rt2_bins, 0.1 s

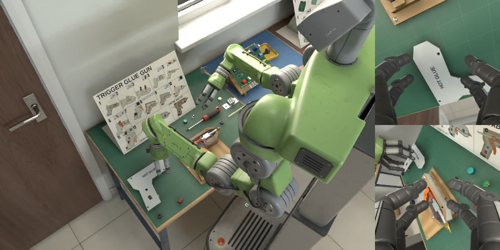R 484 -131 884, 9 80 -60, 44 -57 -70, 29, tips 19 -23 146, 18 23 147, -18 22 146, -18 -22 146. L 462 176 819, -1 -1 -100, -78 62 0, 78, tips 18 47 147, 18 -47 147, -18 -47 147, -18 47 147. Base. Camera -36 635 2009, 36 -46 -81, -79 -61 0

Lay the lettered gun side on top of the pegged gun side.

0 128 128 128 128 128 128 195 128 128 128 128 128 128 128 128 128 128 128 128 134 134 123 128 128 150 96 128 128 128 128 128 128 128 128 128 128 128 128 128 128 128
